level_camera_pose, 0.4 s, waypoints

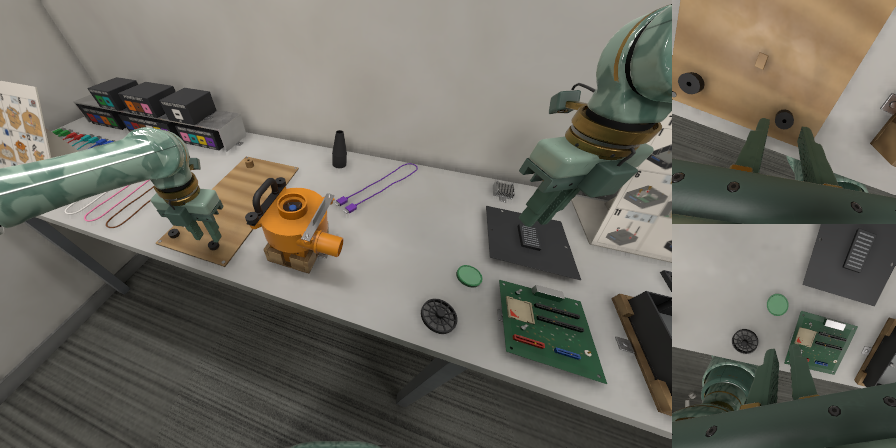R 302 272 262, 2 100 0, 99 -2 17, 14. L -291 436 361, 0 100 0, 99 0 -14, 33. Base. Head 0 48. Camera 1291, 0 74 67, 100 0 0
R576568316502600500599498517014 L427609340500600500599500486033 B500500500 E500500

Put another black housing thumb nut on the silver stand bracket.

L427617340499600500599501486033
